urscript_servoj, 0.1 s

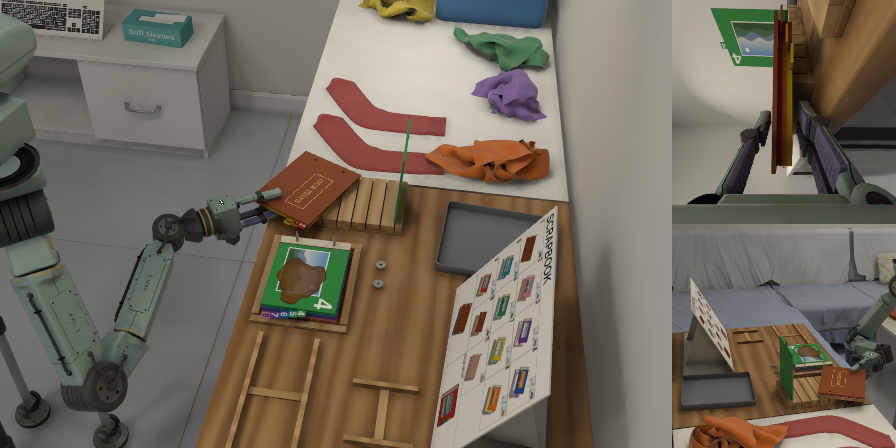R joints 41 35 -124 131 -46 -53 -22, 524 429 36, 68 73 0, 0 0 -100, 33. Torso joints 604. Base. Camera 1116 -771 1191, -25 69 -68, 93 36 1
servoj([0.7175, 0.6072, -2.1568, 2.2906, -0.8056, -0.9197, -0.3917])
rq_move(185)
set_torso([0.604])
set_base([0.000, 0.000, 0.0000])

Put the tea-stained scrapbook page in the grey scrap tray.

servoj([0.7703, 0.6534, -2.2153, 2.3303, -0.8217, -0.9292, -0.3588])
set_base([0.000, 0.000, 0.0001])
